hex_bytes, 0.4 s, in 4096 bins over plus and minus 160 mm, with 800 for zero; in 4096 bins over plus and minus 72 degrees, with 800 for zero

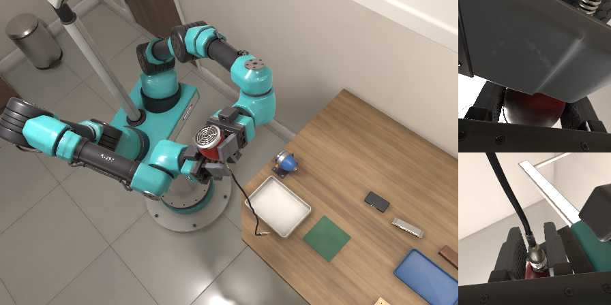R -139 805 404, 87 -36 -32, 37 5 93, 24. L -161 734 412, -54 -33 -78, 84 -22 -49, 60. Camera 1396, -14 87 47, 99 16 0

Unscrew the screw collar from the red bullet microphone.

7DC81C8066447F9846BE380080080080080080076E
